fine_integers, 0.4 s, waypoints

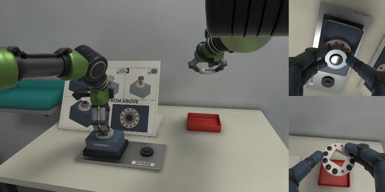R 766 -228 245, 80 1 -60, 11 -99 12, 44, tips 0 -32 145, 12 22 145, -12 37 147. L 535 95 97, -2 1 -100, 99 17 -2, 27, tips 0 22 144, 12 -22 147, -12 -21 146. Base. Camera -17 -187 419, 91 23 -34, 23 -97 -5
76576,-22777,24512,27501,2391,13686,4406,0,-3212,14547,1151,2154,14486,-1152,3653,14664,53512,9523,9717,-20164,-23850,120,2698,0,2250,14441,1151,-2210,14652,-1152,-2107,14611,0,0,0

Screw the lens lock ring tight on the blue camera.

76579,-22793,24509,27504,2386,13682,2909,0,-2197,14375,1151,2074,14505,-1152,1862,14312,53582,9559,9753,-23423,-20855,-51,1236,0,927,13934,1152,-1100,14339,-1152,-1202,14272,-3,4,2
